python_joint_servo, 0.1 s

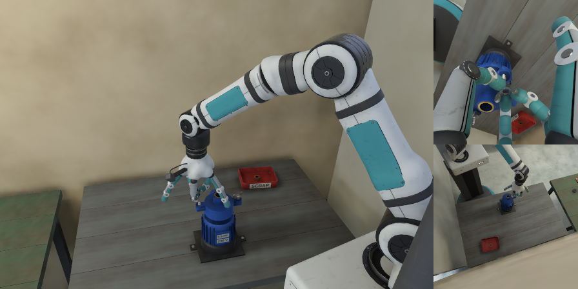R joints -28 29 99 0 52 61, 547 259 225, 0 0 -100, 84 -54 0, 13, tips 0 -14 132, 94 -30 143, 9 12 132, -9 12 132, -94 -31 143. Torso joints 741. Base. Camera -203 558 890, 77 -37 -52, -43 -90 1
arm.servo_j([-0.487, 0.513, 1.725, 0.003, 0.899, 1.059])
arm.gripper.move(0.013)
arm.move_thumb(0.000, -0.014, 0.132)
arm.move_index(0.094, -0.030, 0.143)
arm.move_middle(0.009, 0.012, 0.132)
arm.move_ring(-0.009, 0.012, 0.132)
arm.move_little(-0.094, -0.031, 0.143)
torso.move(0.741)
base.move(0.000, 0.000, 0.000)

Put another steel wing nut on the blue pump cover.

arm.servo_j([-0.479, 0.506, 1.737, 0.002, 0.895, 1.075])
arm.gripper.move(0.000)
arm.move_thumb(0.000, -0.012, 0.131)
arm.move_index(0.094, -0.030, 0.142)
arm.move_middle(0.007, 0.010, 0.131)
arm.move_ring(-0.007, 0.009, 0.131)
